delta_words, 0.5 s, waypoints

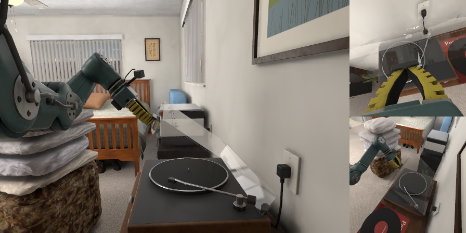R -79 134 687, 67 75 2, 4 0 -100, 0. Camera 415, 0 17 99, 100 2 0

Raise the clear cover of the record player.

R right 88 up 89 away 5 tipleft 7 open 1
